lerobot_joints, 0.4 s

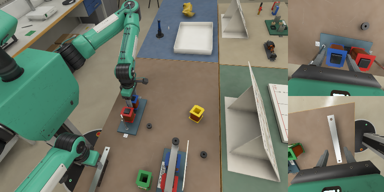R joints 104 39 -108 138 -90 76 -2, 365 -127 908, 0 0 -100, -99 -16 0, 52. L joints 114 61 -125 141 87 -73 84, 371 253 894, 1 0 -100, 12 -99 0, 70. Torso joints 579. Base. Camera 730 -217 1590, -34 56 -76, 92 38 -13
{"right_j1.pos": 103.7, "right_j2.pos": 38.9, "right_j3.pos": -108.5, "right_j4.pos": 137.6, "right_j5.pos": -90.1, "right_j6.pos": 75.5, "right_j7.pos": -2.4, "right_grip.pos": 47, "left_j1.pos": 114.1, "left_j2.pos": 60.8, "left_j3.pos": -124.6, "left_j4.pos": 140.7, "left_j5.pos": 86.5, "left_j6.pos": -72.8, "left_j7.pos": 84.0, "left_grip.pos": 63, "t1.pos": 579.1, "forward.pos": 0.0, "left.pos": 0.0, "turn_left.pos": 0.0}

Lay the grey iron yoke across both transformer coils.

{"right_j1.pos": 98.9, "right_j2.pos": 38.4, "right_j3.pos": -111.8, "right_j4.pos": 136.8, "right_j5.pos": -97.3, "right_j6.pos": 73.7, "right_j7.pos": -1.3, "right_grip.pos": 47, "left_j1.pos": 119.2, "left_j2.pos": 62.0, "left_j3.pos": -120.2, "left_j4.pos": 140.1, "left_j5.pos": 95.1, "left_j6.pos": -77.4, "left_j7.pos": 82.2, "left_grip.pos": 63, "t1.pos": 579.1, "forward.pos": 0.0, "left.pos": 0.0, "turn_left.pos": 0.0}
